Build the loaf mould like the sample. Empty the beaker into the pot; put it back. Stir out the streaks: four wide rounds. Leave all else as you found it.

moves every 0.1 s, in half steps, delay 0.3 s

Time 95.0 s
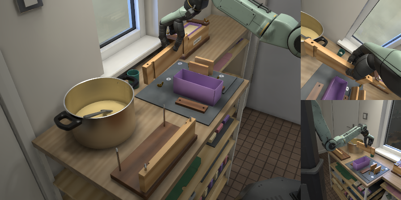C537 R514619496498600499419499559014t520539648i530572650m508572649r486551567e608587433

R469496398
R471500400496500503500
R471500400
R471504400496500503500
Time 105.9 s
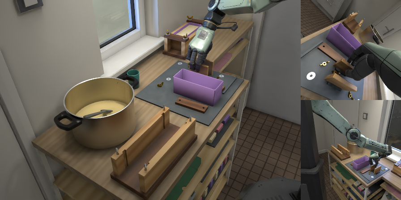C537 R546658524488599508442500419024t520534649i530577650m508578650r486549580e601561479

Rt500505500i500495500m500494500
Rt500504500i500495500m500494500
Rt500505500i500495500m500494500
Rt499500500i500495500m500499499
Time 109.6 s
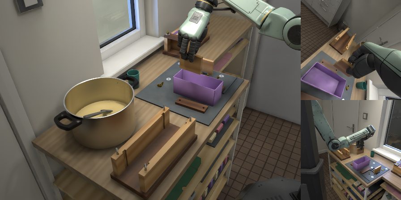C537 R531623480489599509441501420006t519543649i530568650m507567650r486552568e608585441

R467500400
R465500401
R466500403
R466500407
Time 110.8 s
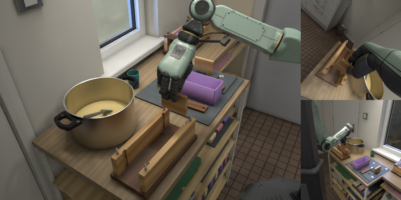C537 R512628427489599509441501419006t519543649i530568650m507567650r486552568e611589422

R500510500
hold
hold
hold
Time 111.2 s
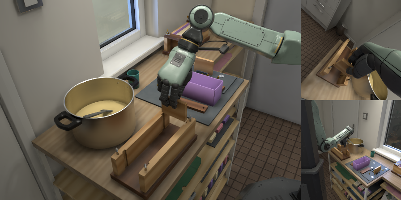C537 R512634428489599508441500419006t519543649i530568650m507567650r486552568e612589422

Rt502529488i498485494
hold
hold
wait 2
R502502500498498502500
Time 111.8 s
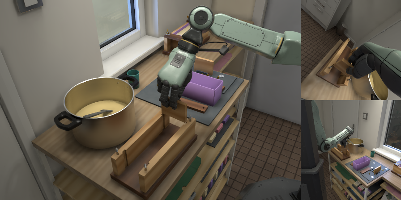C537 R512634427488599508441500419006t519543649i530567650m507567650r486552568e612589422

R502502500498496502500
R502502500498496500500
R500502500498498500500
R500504500
R500508500
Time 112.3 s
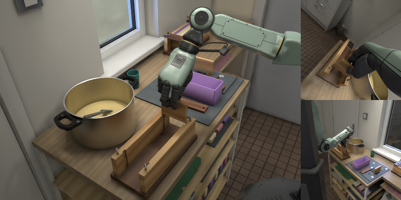C537 R512634427487599508442499419006t519543649i530567650m507568650r486552568e613589422

R500510500
R502510500
R502508500
hold
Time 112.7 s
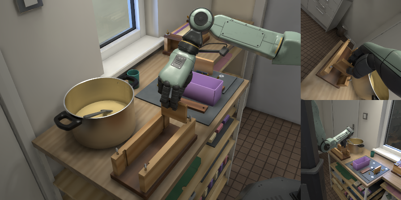C537 R512635427487599507443498418006t518543648i530567650m507568650r486552568e613589422

R500500500
hold
hold
R502500500t505529489
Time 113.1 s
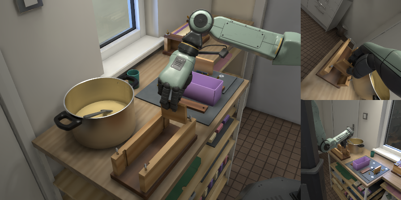C537 R512637428487599506443498418006t517543648i530567650m507568650r486552568e613589422

hold
hold
R500496500
R500494498
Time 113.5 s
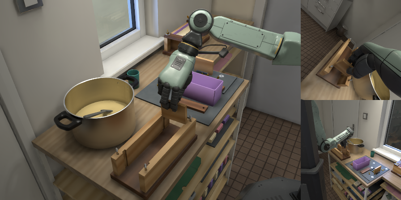C537 R512636428487599506443498418006t518543648i531567650m507568650r486552568e613589422

R500490500
R500490500
R500494500
hold
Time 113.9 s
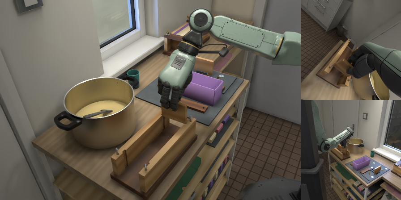C537 R512636427487599507443498418006t518543649i531567650m507568650r486552568e613589422

hold
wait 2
R500498500500500502500
R502498498503502504500
R504500497503504506500
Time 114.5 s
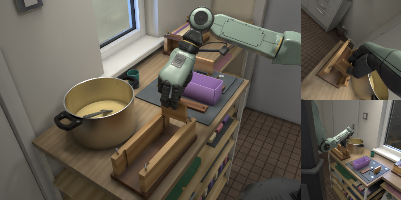C537 R512635427487599507443498418006t518543649i531567650m507568650r486552568e613589422

R504500497503502508500
R502500498501502508500
hold
R500504500500500500500
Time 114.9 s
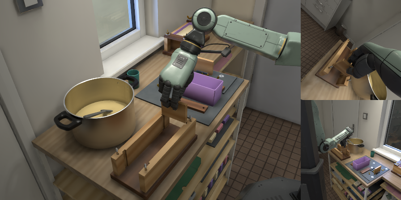C537 R512634427484598509441498419006t518543649i531567650m507568650r486552568e615590421

R498508500
R500510500t506529488i497484493m500485492
R500510500
R502508500
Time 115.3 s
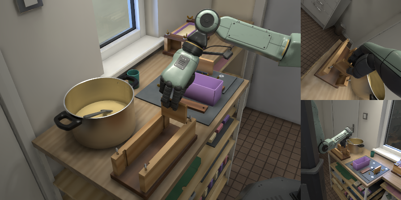C537 R512635427482598509441497419006t518543649i531567650m507568650r486552568e617590420

hold
R500500500
hold
hold
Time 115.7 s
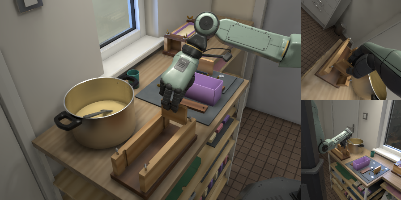C537 R513637427482598509441497419006t518542649i531567650m507568650r486552568e617590420

R500510500
R500520500
R500534500
R500546500
R500550498
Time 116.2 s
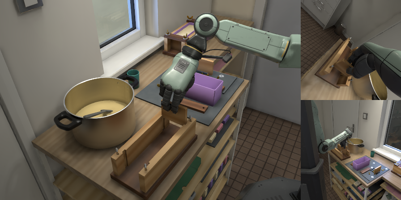C537 R513639427482598509441497419006t518542649i531567650m508568650r486552568e617590420

R500546498
R500536500
R500524500
R500514500
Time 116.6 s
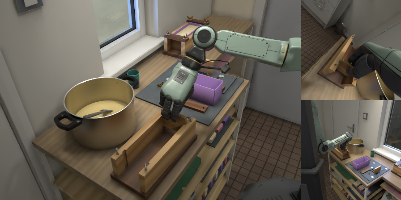C537 R512648427482598509441497419006t518542649i531567650m508567650r486552568e617590420

R500510500
R500506500
hold
hold
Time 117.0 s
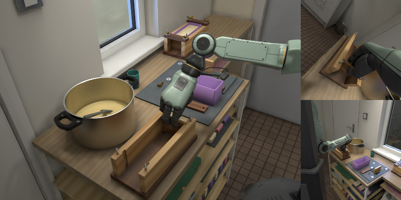C537 R512653427482598509441497419006t518542649i531567650m508567650r486552568e617590420

Rt503515495i498492497m500492497
Rt501500500i500499500m500499500
Rt500499500i500501500m500501500
Ri500501500
Rt500500499i500501500m500501500
Ri500501500m500501500
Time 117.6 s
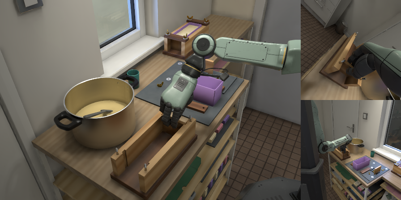C537 R512654427482598509441497419008t519540649i531568650m508568651r486552568e617590420

Rt500496500i500505500m500505500r500500501
Rt501494500i500508500m500510499r500498505
Rm500507499r500497508
Rt501498500i500503500r500497508
Rt500501500r500499506
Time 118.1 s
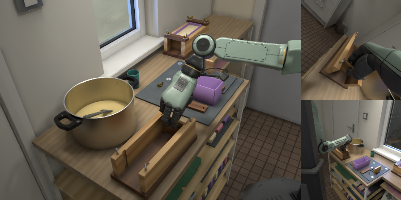C537 R512654427482598509441497419014t518538648i531571650m508572650r486552568e617590420

Rm500499500r500500504
Rt500501500
Rr500500502
hold
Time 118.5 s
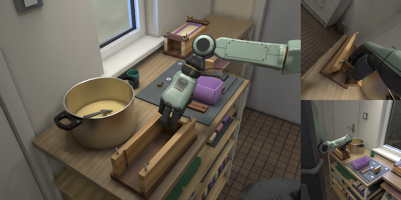C537 R512654427482598509441497419023t519535648i531576650m508577650r486548577e617590420

hold
R500492500
R500478500
R503464504t500499500i500501500m500501500
R506452509
R511456526502500502500
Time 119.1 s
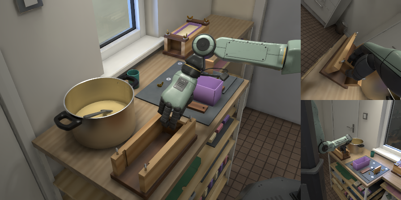C537 R512653427482598509441497419022t519535648i531576650m508577650r486548580e617590420

R519476549
R527492570502500502500
R533498588505500503500
R538500597505500503500
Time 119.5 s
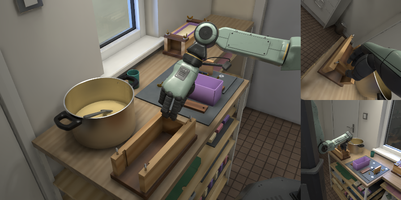C537 R514644430481598510441497419023t519535648i531577650m508577650r486548580e618590420

R539502599505500503500
R539502599505500503500
R539500599505500503500
R537500599505500503500
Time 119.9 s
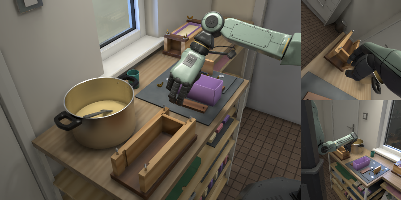C537 R521643448479597512441497419024t519534648i531577650m508577650r486548580e619590423

R537502599507500503500
R539502599507500503500
R539500599
R537500599504500501500
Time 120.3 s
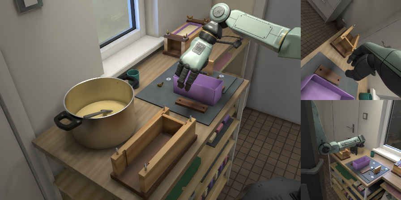C537 R529643470475596514442497419024t519534648i531577650m508577650r486548580e619589429

R537500601507500503500
R539500599507500503500
R539500599505500503500
R539500599505500503500
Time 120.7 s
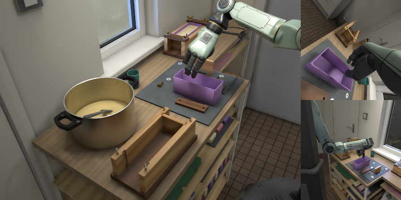C537 R538643492472595517442498419024t519534648i531577650m508577650r486548580e616587439

R539500599505500503500
R536500593505500503500
R532500586504500501500
R527504566504500501500
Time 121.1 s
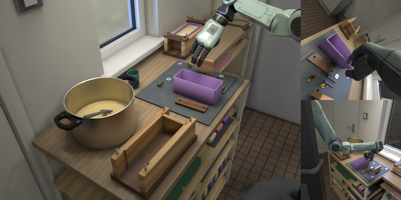C537 R546643514469593520442498418024t519534648i531577650m508577650r486548580e615582453

R516510542
R508518521
R503520508
R502516500502500500500
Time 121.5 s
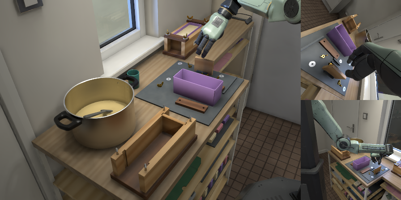C537 R553644532466592522443499418024t519534648i531577650m508577650r486548580e615574468

R500506500
hold
hold
hold
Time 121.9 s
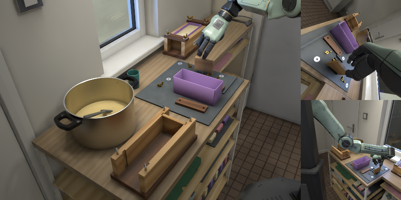C537 R555648535466591523443499418024t519534648i531577650m508577650r486548580e614572471

hold
R498512500500502500500
R498526500
R498536498
R500538498
R500532500
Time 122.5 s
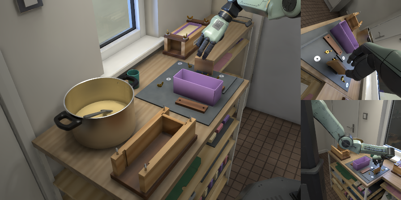C537 R555649535467591523442500418024t519534648i531577650m508577650r486548580e614572472

R500520500
hold
hold
Rt500502500i500498500m500499500
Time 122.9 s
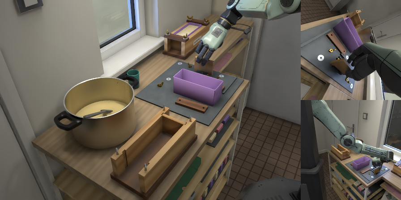C537 R554657535467591523442500418024t519534648i531577650m508577650r486548580e613569475

R500500500t500505500i500495500m500495500
hold
Rt500504500i500495500m500495500
Rt500504500i500495500m500495500
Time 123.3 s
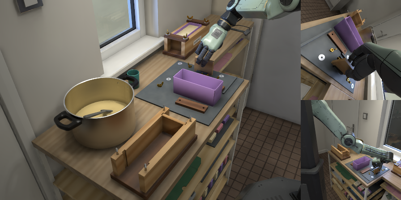C537 R554658535467591523442500419023t519535648i531577650m508577650r486548580e613568475

Rt500504500i500495500m500495500
Rt500504500i500495500m500495500
Rt500501500i500499500m501500500
Rt501512497i499495498m500496498r500500498
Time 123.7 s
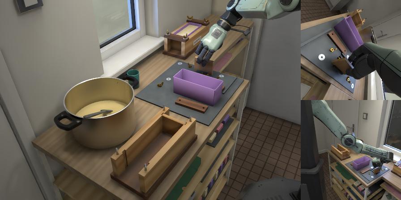C537 R554658535467591523442500419012t519540649i531571650m508571650r486548580e613568476

Rt503523492i498490496m499491495r500500496
Rt504529488i497486494m499487493
Rr500500496
Rt503528489i497484494m499486493r500500497
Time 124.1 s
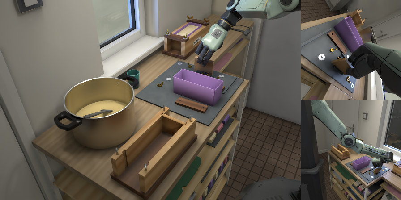C537 R554658535467591523442500419009t519541649i531569650m508569650r486548580e613568476

Rr500500497
Rr500501497
hold
Ri496485494r500501497
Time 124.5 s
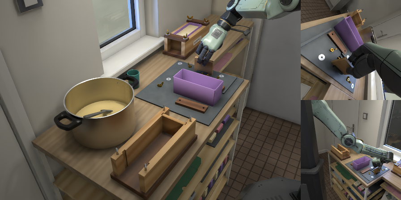C537 R554658535467591523442500419006t519543648i531568650m508569649r486548574e613568476

hold
R500498500t504528489r500501497
R500486500
R499474496
R492464481500502500500r500501499
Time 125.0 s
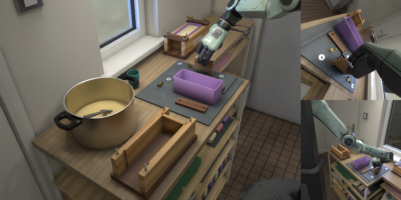C537 R554658535467591523442500419006t519543648i532568650m508569649r486550570e613568476

R484456466
R479452451
R473450442
R468448435
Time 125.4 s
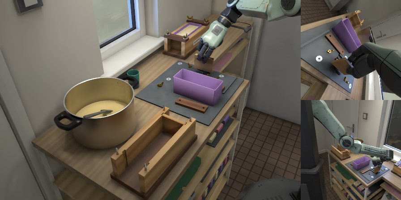C537 R554653534467591524441500419006t519543648i532568650m508569649r486551568e614572471

R467444431
R464442425
R463440423
R463440423
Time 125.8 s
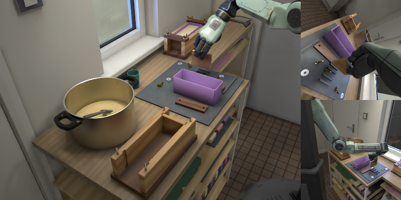C537 R548641522467591524441500419006t519543648i532568650m508569649r486551568e615580457

R461442422
R461448420
R460454418
R458464414
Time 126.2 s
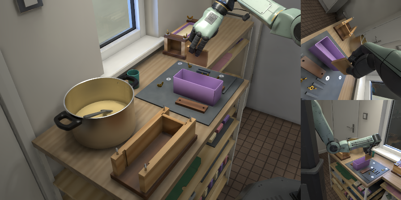C537 R540628505467591524441501419006t519543648i532568650m508569649r486551568e616585445

R457478410
R457486408
R456494406
R454498407
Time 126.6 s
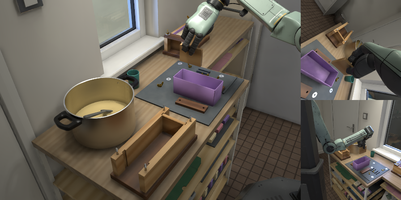C537 R531618487467591524441500419006t519543648i532568650m508569649r486551568e616588437

R454500407
R457500408
R456500406
R456500406
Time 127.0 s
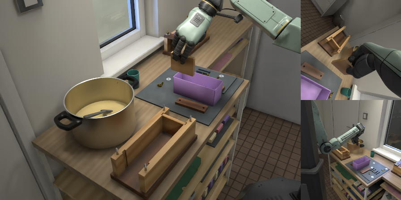C537 R521616466468591524441500419006t519543648i532568650m508569649r486551568e616589428

R456502406
R454506407498500502500
R455510409
R457512408
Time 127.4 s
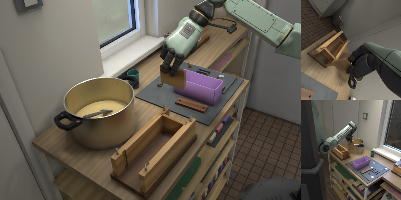C537 R511616446468591524441501419006t519543648i532568650m508569649r486551568e616590423

R457516408
R455522409
R455524411
R457524410498500500500
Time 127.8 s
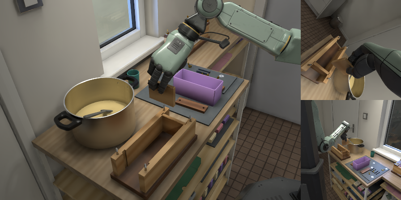C537 R501618425467591524441500419006t519543648i532568650m508569649r486551568e614590419

R457524410
R458524414
R461522424
R471522440
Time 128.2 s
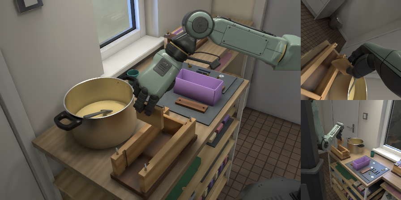C537 R492623408467591524441500419006t519543648i532568650m508569649r486551568e608588415

R481522463
R489522484
R497522494i496484493m500487494
R500518498
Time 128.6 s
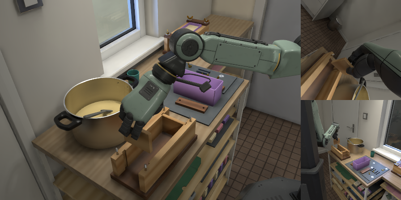C537 R483629388468592524441500420006t519543648i532568650m508569649r486551568e601586410

hold
hold
hold
R500500502
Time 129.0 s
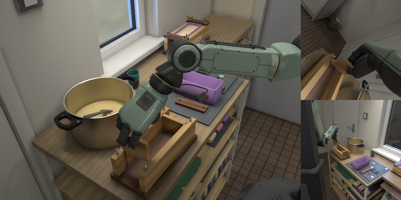C537 R482633386467592524441500420006t519543648i531567650m509569650r486551568e600586410

hold
hold
hold
hold
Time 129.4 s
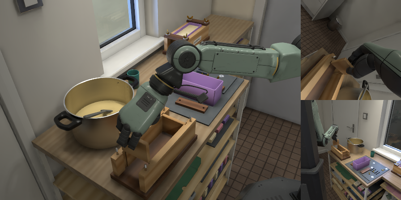C537 R482633386467592523441499419006t519543648i531567650m509569650r486551568e600586410

R500502500498502502500
R500504502497504505500t505528489
R500506502497506505500
R498504502497504505500
R498504500498502502500
R500504500
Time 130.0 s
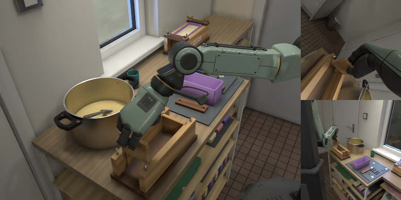C537 R482634386466591523439497421006t519543648i531567650m509569650r486551568e601586410

R500506500
R500510500
R502510500
R502510500
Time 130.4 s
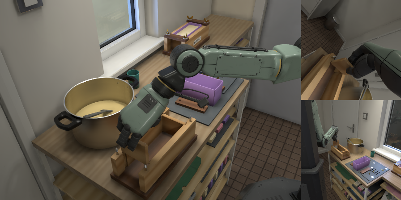C537 R481635386465591522438495422006t519543648i531567650m509569650r486551568e602587410

hold
hold
hold
hold
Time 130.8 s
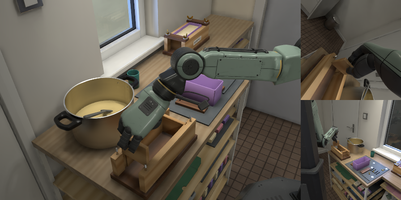C537 R482637386465591522438495422006t519543648i531567650m509569650r486551568e602587410

hold
R500510500
R500522500
R500534500
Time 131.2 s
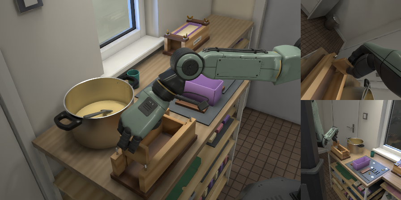C537 R482637386465591522438495422006t519543648i531567650m509569650r486551568e602587410

R500546500
R500550500t506529488i497485494m498486494
R500546500
R500534500
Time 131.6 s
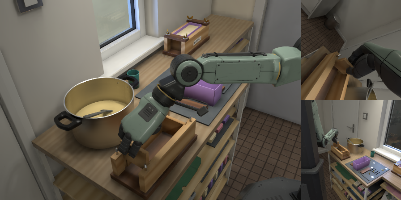C537 R481643386465591522438496422006t519543648i531567650m509569650r486551568e602587410

R500524500
R500514500
R502510500
hold
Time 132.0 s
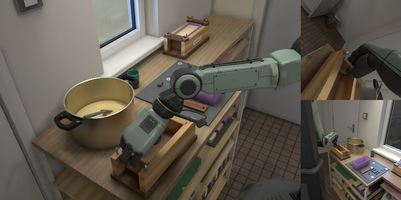C537 R481652386465591522438496422006t520543648i532567650m509568650r486551568e601586410

hold
R500500500
hold
Rt504522492i497489496m499490495
Rt501508498i499496499m500496499
